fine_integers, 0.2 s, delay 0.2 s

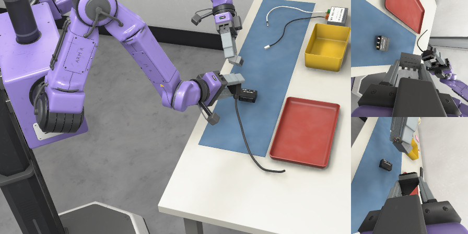R 553 -199 152, 88 28 -38, 45 -22 87, 46. L 598 -73 154, -19 -77 -61, -39 -51 76, 51. Camera 90 -1322 1168, 18 71 -68, 94 -33 -10
55279,-19923,15214,16432,15655,13645,4598,59809,-7342,15441,21609,-5536,144,5087

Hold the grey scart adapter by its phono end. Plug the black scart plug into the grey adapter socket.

54924,-21019,17343,12178,15446,15838,3600,55399,-10042,17515,19134,-5544,-1631,4105
